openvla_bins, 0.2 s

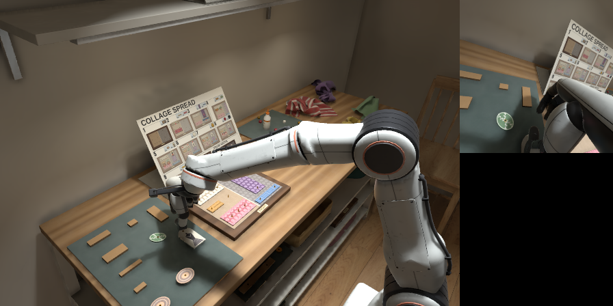R -163 203 1038, -11 86 50, -35 -50 79, 19, tips 24 38 154, 24 95 157, 9 62 105, -14 57 94, -30 56 85. Base. Camera 790, 3 -84 -54

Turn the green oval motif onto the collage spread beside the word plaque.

105 137 113 130 149 140 36 128 128 128 128 128 128 128 128 128 128 128 128 128 128 128 128 128 128
